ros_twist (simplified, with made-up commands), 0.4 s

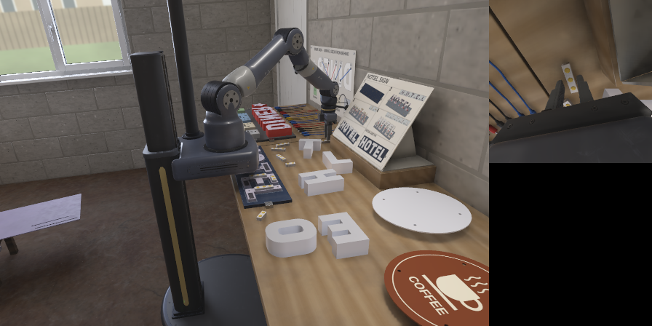R 565 295 33, 0 0 -100, -10 -99 1, 27. Base. Camera 0 -1132 540, 10 92 -38, 99 -14 -7

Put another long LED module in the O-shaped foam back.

twist: {linear: {x: -0.001, y: -0.001, z: -0.034}, angular: {x: 0.00, y: 0.00, z: 0.00}}
gripper: {position: 0.027}
cmd_vel: {linear: {x: 0.000, y: 0.000}, angular: {z: 0.000}}
